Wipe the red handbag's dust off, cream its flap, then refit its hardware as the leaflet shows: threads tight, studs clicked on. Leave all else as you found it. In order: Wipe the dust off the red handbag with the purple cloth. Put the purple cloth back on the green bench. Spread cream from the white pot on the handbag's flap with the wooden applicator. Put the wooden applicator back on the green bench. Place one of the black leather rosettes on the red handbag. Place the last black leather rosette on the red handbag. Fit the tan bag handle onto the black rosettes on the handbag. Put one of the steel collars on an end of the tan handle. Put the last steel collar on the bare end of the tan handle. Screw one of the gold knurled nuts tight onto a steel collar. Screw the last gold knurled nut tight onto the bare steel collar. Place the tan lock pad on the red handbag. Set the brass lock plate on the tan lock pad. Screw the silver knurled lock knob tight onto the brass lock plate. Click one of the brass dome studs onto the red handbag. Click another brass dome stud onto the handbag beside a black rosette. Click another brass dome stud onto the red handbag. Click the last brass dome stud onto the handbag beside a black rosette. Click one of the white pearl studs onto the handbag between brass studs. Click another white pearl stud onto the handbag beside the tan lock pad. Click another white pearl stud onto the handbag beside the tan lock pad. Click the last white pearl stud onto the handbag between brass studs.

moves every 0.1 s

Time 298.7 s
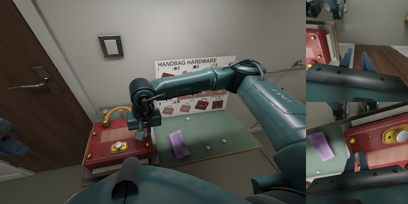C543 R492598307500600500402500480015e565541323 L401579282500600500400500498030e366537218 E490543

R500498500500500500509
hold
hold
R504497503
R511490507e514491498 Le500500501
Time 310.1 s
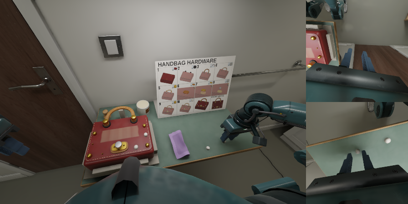C543 R582614312500600500402500480029e632540259 L401580282500600500400500498030e366537218 E490543

R498513499
R499511500
hold
R500502500
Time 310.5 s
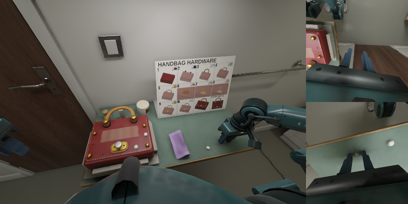C543 R582619312500600500402500481029e632540261 L401580282500600500400500498030e366537218 E490543

hold
R500500500500500500471
hold
hold
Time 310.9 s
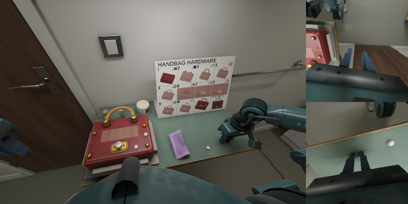C543 R582619312500600500402500481015e632540261 L401580282500600500400500498030e366537218 E490543

hold
hold
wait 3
R490490498
R479480496
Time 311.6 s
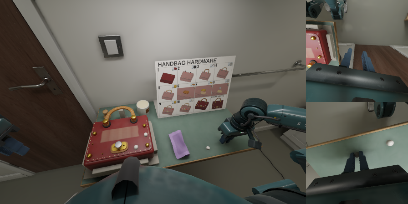C543 R582619312500600500402500481014e632540261 L401580282500600500400500498030e366537218 E490543

R465477494
R454481492
R447483492
R446484491e482500550
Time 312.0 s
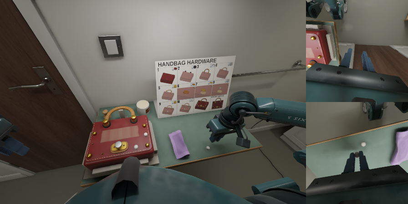C543 R563609309500600500402501480014e628542273 L401580282500600500400500498030e366537218 E490543

R447485491
R447484491
R446485491
R447485491
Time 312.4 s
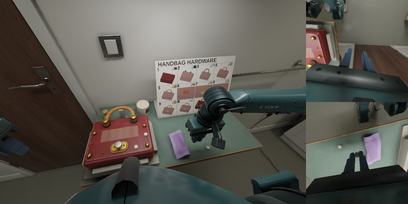C543 R543603305501600500402501480014e615541296 L401579282500600500400500498030e366537218 E490543

R447485491
R446485491e446491543 Le500500499
R447485491
R447484491500500501500
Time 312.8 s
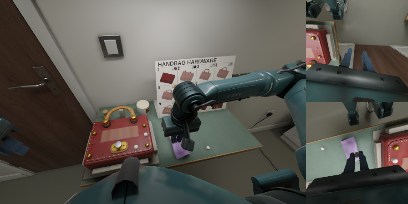C543 R518596300501600500402501480014e592538314 L401579282500600500400500498030e366537218 E490543

R447485491
R446485490
R446485490
R447484491e442487507
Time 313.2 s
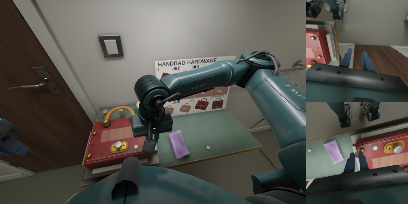C543 R496589296501600500402501481014e566535322 L401579282500600500400500498030e366537218 E490543

R447484491
R447485491
R447486491
R447488491
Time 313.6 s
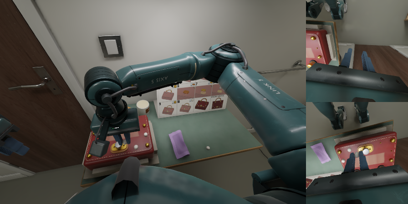C543 R476584292501600500402501480014e542530322 L401579282500600500400500498030e366537218 E490543

R449496491
R453507492
R470517495
R486520498
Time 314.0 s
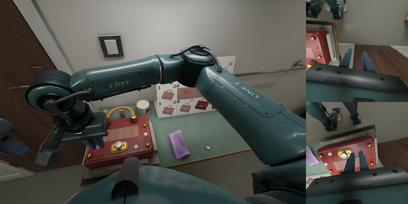C543 R455584288501600500402501480014e525531317 L401579282500600500400500498030e366537218 E490543

R497514501
hold
hold
hold
